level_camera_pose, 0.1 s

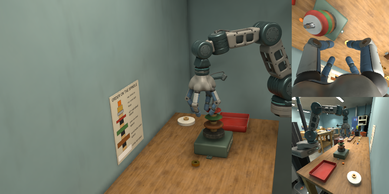R 200 493 1240, -2 100 0, -57 -1 -82, 58, tips 0 -39 158, 39 0 158, 0 38 157, -39 0 158. Base. Camera 724, -3 32 95, 100 8 0
R550623560498600500443499418058t500500500i500500500m500500500r500500500 B500500500

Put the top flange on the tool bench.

R555613567499600501436500423058
